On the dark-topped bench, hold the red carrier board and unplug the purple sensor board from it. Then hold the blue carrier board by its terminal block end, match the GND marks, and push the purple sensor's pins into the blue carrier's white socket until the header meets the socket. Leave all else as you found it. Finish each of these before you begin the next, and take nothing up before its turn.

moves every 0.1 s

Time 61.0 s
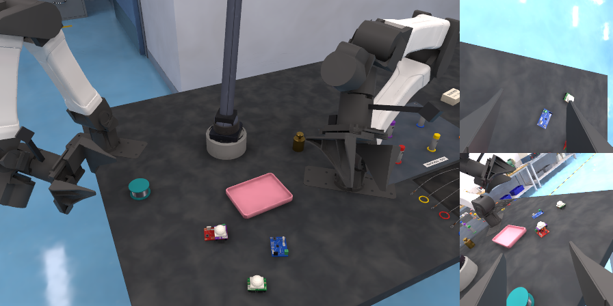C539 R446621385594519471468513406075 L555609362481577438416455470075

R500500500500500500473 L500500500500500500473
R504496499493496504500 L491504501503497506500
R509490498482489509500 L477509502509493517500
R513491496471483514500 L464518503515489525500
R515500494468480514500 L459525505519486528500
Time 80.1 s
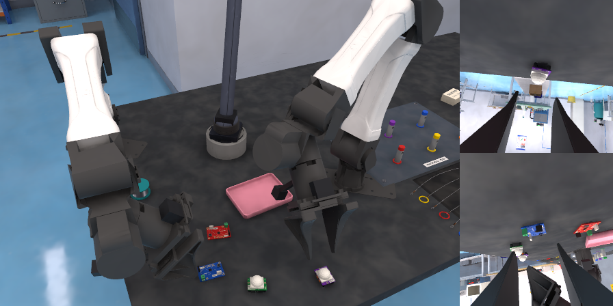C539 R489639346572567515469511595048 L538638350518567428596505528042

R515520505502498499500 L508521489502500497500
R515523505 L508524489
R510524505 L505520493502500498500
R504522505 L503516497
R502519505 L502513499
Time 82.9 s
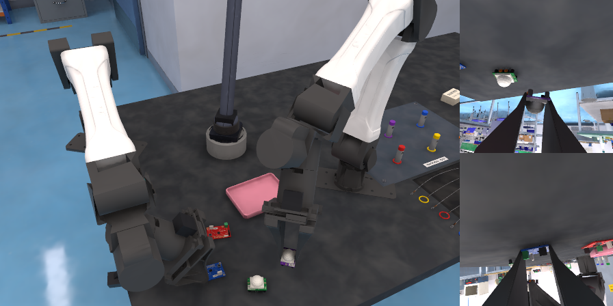C539 R494647347573566516468512594029 L522635348475577441594504466023

L467488503499535503500
L466490503497535504500
L466494506495535505500
L467498508493535505500
L467500507491535506500
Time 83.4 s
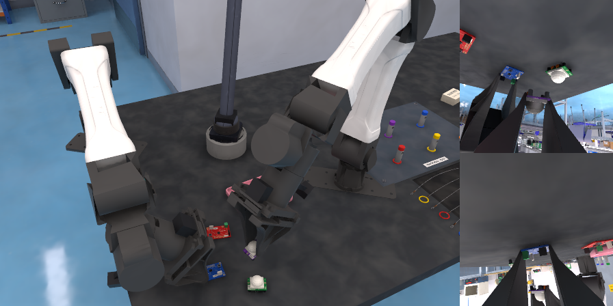C539 R494647347573566516468512594029 L506632351440570461558505419023

L469504507491533507500
L473510507492527506500
L478515506494519504500
L485516502
L491515500499504500500
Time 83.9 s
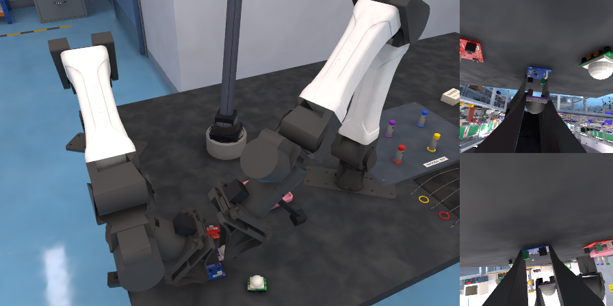C539 R494647347573566516468512594029 L496635352425562475530499405023

L494512500
L496510501
hold
L500506502
hold
hold
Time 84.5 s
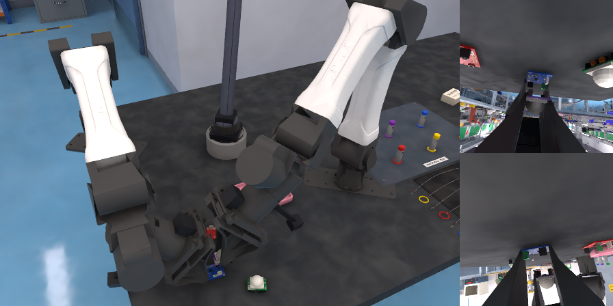C539 R494647347573566516468512594029 L494637352425561476529499404023

L497507502501501501500
L495509502501501502500
L495510502501502502500
L496508502
L497506502500501501500
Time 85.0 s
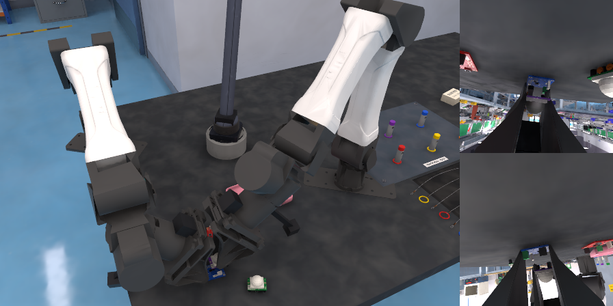C539 R494647347573566516468512594029 L493639352423559477529499404023

L498505502
hold
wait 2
L500502500499501500500
L500501497498500500500
L500500497497500500500
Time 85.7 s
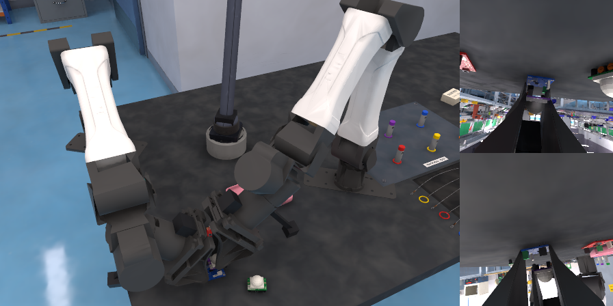C539 R494647347573566516468512594029 L492639351423558476528498404023

L499500498
hold
hold
L501505500500501499500
L501509501501500498500
L501511502502500498500
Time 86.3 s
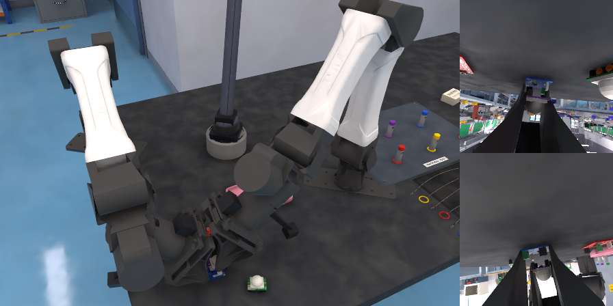C539 R494647347573566516469512594029 L492640351423559476528498404023

L501511500502500498500
R501510504502499501500 L501510501
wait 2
L508519507505500494500
L515527513508499491500
L521534519511499488500
L528542524514498485500
